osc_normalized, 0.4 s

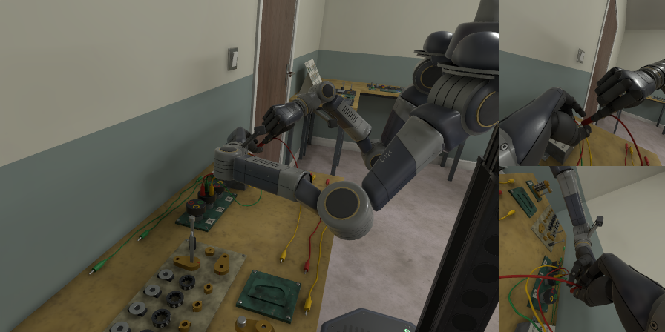R 515 7 1010, 60 19 -78, 13 94 33, 0, tips 15 35 126, 17 52 126, 6 44 67, -10 41 60, -21 40 54. L 539 19 993, -34 -82 -45, -71 54 -45, 8, tips 15 -31 124, 15 -64 126, 7 -44 70, -10 -40 62, -22 -40 56. Base. Camera 268 914 1333, 28 -87 -40, -94 -33 6

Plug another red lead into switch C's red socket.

[0.047, 0.025, -0.008, -0.002, 0.050, -0.021, 1.00, 0.000, 0.000, 0.000, 0.000, 0.000, 0.000, 0.000, 0.000, 0.000, 0.000, 0.000, 0.000, 0.000, 0.000, 0.000, 0.111, 0.236, 0.086, 0.073, -0.099, 0.001, 0.83, 0.000, 0.000, 0.000, 0.002, 0.008, 0.001, -0.006, 0.001, 0.007, 0.001, 0.001, 0.015, -0.001, 0.001, 0.008, 0.000, 0.000, 0.000]
